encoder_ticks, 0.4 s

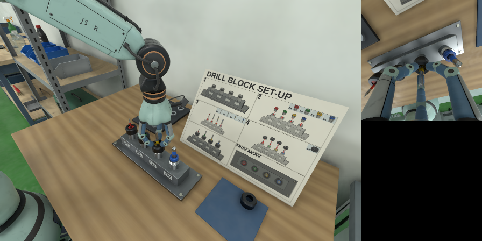R joints 31 8 108 6 56 108, 359 -212 118, -1 1 -100, -79 -61 0, 22, tips 0 -17 147, 15 10 147, -20 9 149. Torso joints 226. Base. Camera 107 -513 481, 62 51 -59, 65 -76 1
2399,2143,3278,2121,2684,3276,22,0,-17,147,15,10,147,-20,9,149,226,0,0,2048

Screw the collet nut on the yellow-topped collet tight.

2396,2140,3282,2116,2678,2698,19,0,-17,147,15,9,147,-15,9,147,226,0,0,2048
